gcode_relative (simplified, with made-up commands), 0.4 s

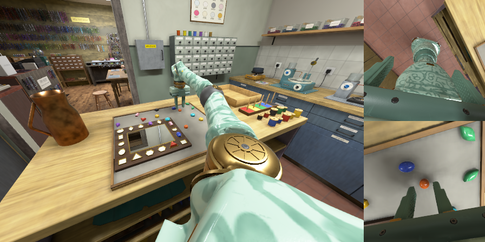R 369 -724 1110, 0 0 -100, -69 -72 0, 33. L 337 90 1392, 0 0 -100, 0 -100 0, 110. Base. Head -68 32. Camera 90 -83 1427, 33 -79 -52, -92 -38 0

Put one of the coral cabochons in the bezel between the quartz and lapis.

T1 G91 G1 X-0.2 Y-0.8 Z-21.0
